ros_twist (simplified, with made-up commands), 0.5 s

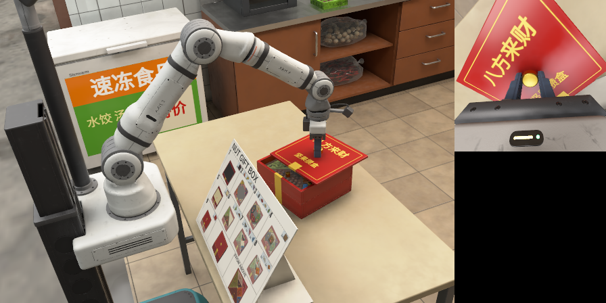R 645 -68 156, 0 0 -100, -50 -86 0, 29. Base. Camera 42 -1162 983, 23 81 -55, 94 -33 -9

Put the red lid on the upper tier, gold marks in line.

twist: {linear: {x: -0.045, y: 0.022, z: -0.003}, angular: {x: 0.00, y: 0.00, z: 0.00}}
gripper: {position: 0.000}
cmd_vel: {linear: {x: 0.000, y: 0.000}, angular: {z: 0.000}}
